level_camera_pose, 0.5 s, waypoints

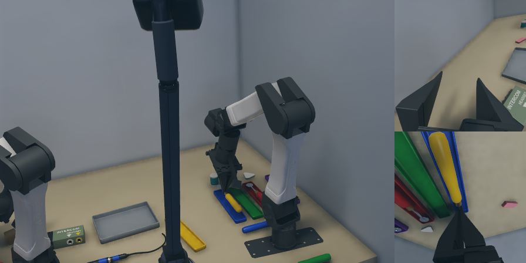R 34 730 1180, -19 95 25, -94 -10 -33, 2. L -501 620 1091, 31 33 89, 73 51 -45, 75. Camera 770, -3 41 91, 100 7 0
R508683545481595525406490467002 L375655523531533589573551455075

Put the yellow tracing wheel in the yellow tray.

R508676545480594526406490467000
